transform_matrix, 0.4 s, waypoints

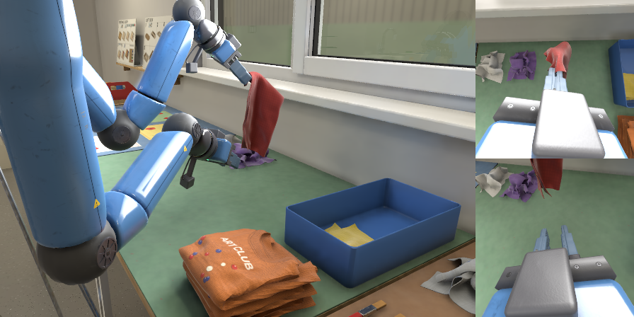R 504 81 902, 74 41 -53, 48 -88 0, 27. L 608 172 1094, 71 0 -71, -15 -98 -16, 2. Base. Camera 41 -688 1209, 51 80 -32, 84 -54 0
right matrix: 0.467 0.480 0.743 0.504 0.255 -0.877 0.407 0.081 0.847 0.000 -0.532 0.902; gripper: 0.027
left matrix: 0.690 -0.154 0.708 0.608 -0.220 -0.975 0.002 0.172 0.690 -0.157 -0.707 1.094; gripper: 0.002
base: 0.000 0.000 0.000

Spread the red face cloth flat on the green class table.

right matrix: 0.402 0.576 0.712 0.522 0.281 -0.818 0.503 0.084 0.871 -0.002 -0.490 0.909; gripper: 0.024
left matrix: 0.690 -0.154 0.708 0.608 -0.219 -0.976 0.002 0.172 0.690 -0.156 -0.706 1.094; gripper: 0.001
